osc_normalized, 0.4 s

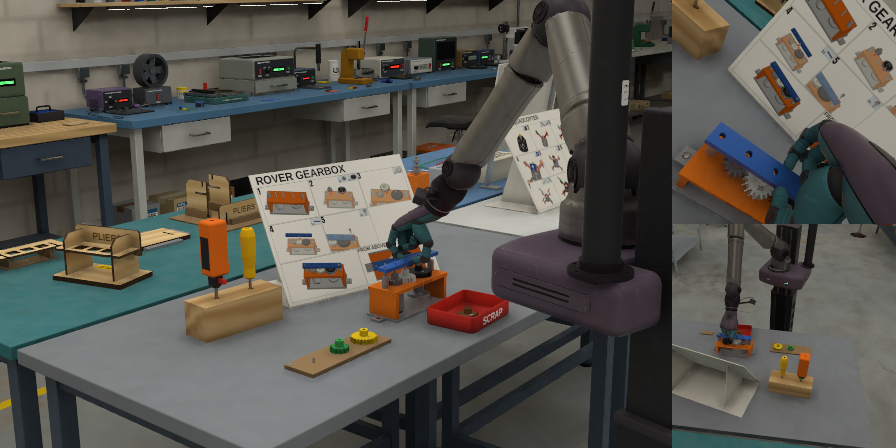R 591 -42 976, 0 1 -100, 97 25 0, 10, tips 18 29 107, 18 63 108, 6 44 65, -10 41 58, -22 42 52. Base. Camera -861 1145 1523, 80 -55 -24, -57 -82 -2

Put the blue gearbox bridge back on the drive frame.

[0.002, 0.005, -0.063, 0.000, 0.000, 0.000, 1.00, 0.000, 0.000, 0.000, 0.000, 0.000, 0.000, 0.000, 0.000, 0.000, 0.000, 0.000, 0.000, 0.000, 0.000, 0.000, 0.000, 0.000, 0.000]
